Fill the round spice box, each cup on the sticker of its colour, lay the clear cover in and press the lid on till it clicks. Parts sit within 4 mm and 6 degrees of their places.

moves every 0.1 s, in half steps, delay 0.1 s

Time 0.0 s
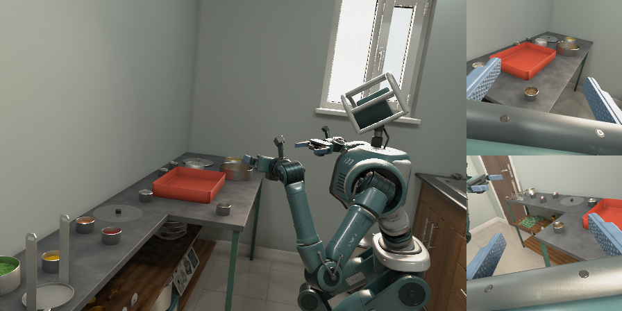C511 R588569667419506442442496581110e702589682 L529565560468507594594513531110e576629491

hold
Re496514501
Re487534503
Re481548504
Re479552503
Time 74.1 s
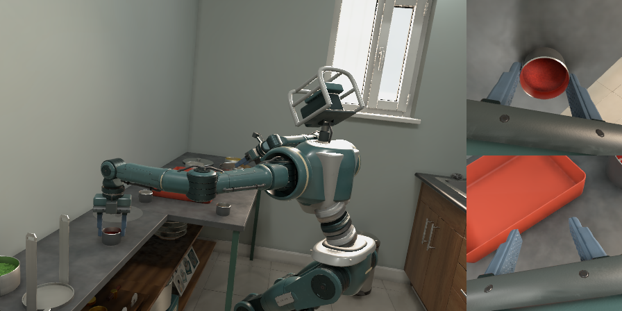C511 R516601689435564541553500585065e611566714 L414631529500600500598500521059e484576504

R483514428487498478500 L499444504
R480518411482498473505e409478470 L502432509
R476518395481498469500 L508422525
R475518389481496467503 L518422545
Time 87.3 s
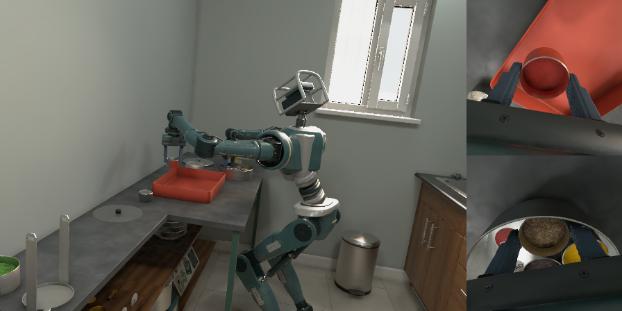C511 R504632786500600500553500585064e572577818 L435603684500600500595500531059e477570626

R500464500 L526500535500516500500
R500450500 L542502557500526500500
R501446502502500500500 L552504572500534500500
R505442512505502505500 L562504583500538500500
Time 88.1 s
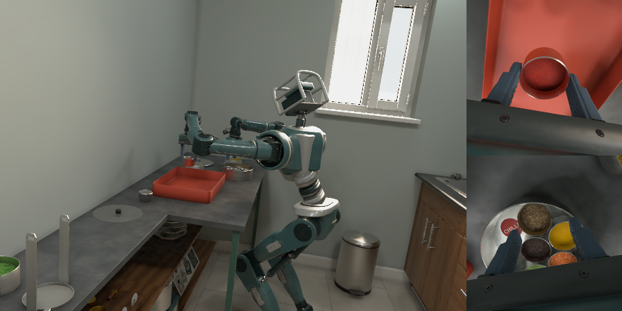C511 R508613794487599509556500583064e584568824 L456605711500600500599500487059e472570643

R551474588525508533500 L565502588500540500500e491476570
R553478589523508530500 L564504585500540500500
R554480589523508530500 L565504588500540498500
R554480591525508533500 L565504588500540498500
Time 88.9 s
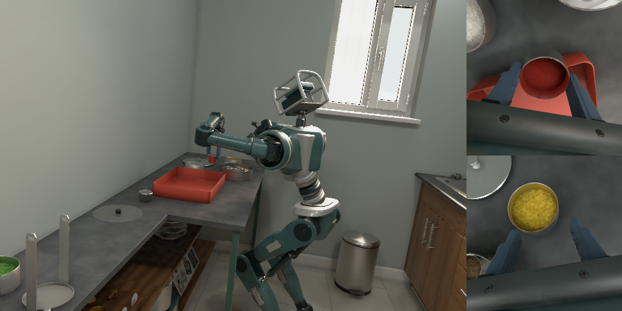C511 R529603829449574544565500576064e628571828 L482606747500600500576500435059e472567675

R524490537511504513500 L562508583500546500500
R512494519507502506500 L552514572502538500500
L542520557502528499500
L529526540
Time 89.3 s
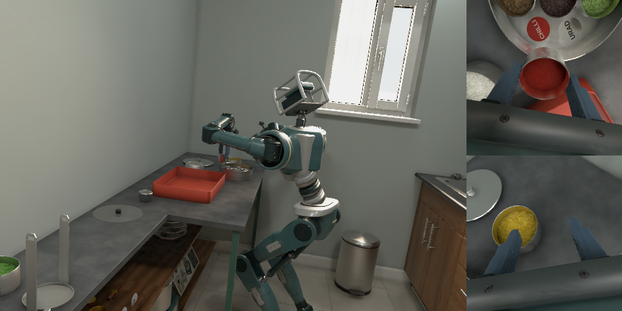C511 R535601838443563553568499574064e639572825 L497609766500600500550500413059e481567696

L517526523500504500500
L508516510
hold
hold
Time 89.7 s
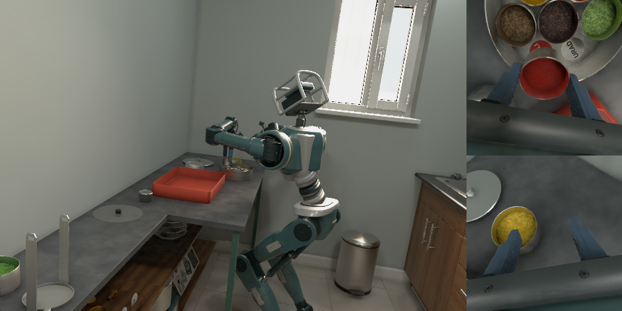C511 R535601838443563553568499574064e639572825 L500613771500600499546500411059e482569699

hold
hold
hold
L499500498
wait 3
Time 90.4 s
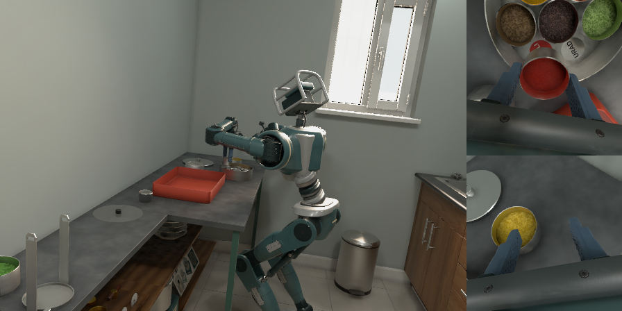C511 R535601838443563553568499574064e639572825 L500613770500600500546500411059e482569699

L497508505
L492516508
L495532505
L498544501
L500550500
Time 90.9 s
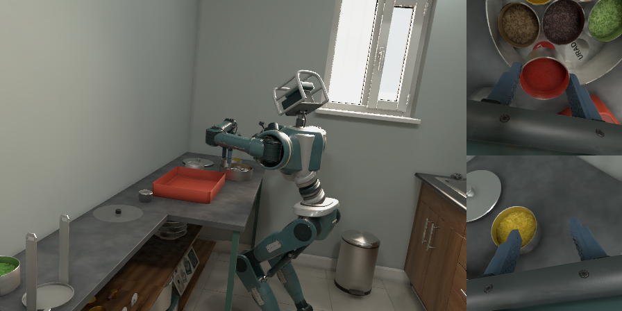C511 R535601838443563553568499574064e639572825 L499618772500600499546499411059e482572699

L500548500
L500540500502500500500
L500530500
L500522500
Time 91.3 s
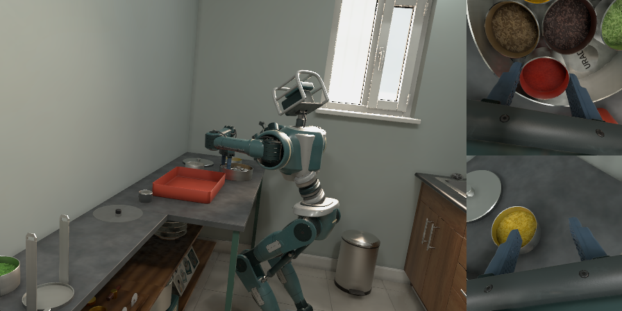C511 R535601838443563553568499574064e639572825 L499627772500600500546500411059e482576699

L500516500
L500510500
hold
hold
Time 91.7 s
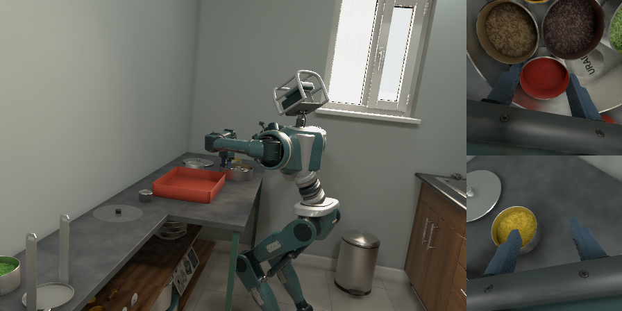C511 R535601838443563553568499574064e639572825 L499631772500600500546500411059e482578699

L500502500500500500510
L500502500500500500505
hold
L500500500
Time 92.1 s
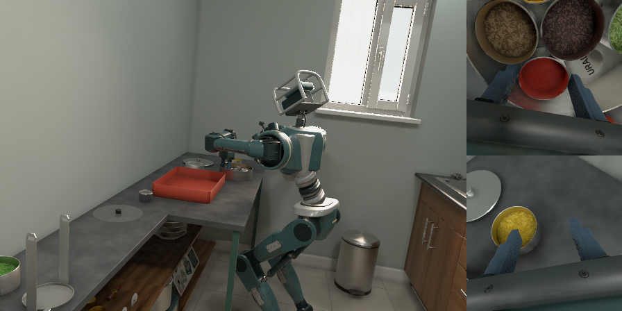C511 R535601838443563553568499574064e639572825 L499631772500600500546500411069e482578699

hold
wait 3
L500480500
L500460500
L500448500
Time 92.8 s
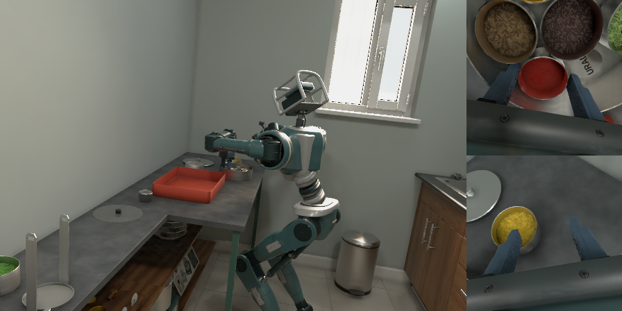C511 R535601838443563553568499574064e639572825 L499629772500600500546500411064e482577699

L497444497
L487446478498496500500
L472452456500492500503
L457470432500488500500
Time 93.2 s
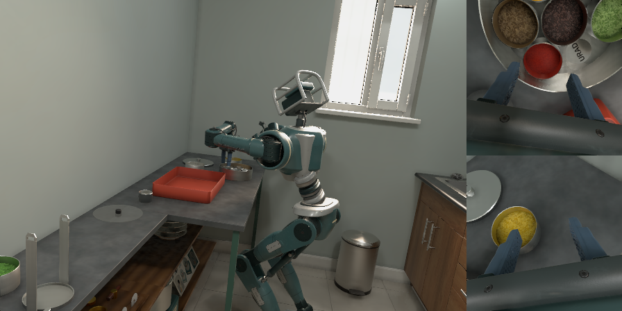C511 R535601838443563553568499574064e639572825 L498618770500600500547500412064e481571697

L447484413500484500500
L443494406498482500500
L443498404499484498505
L443500404499484498500
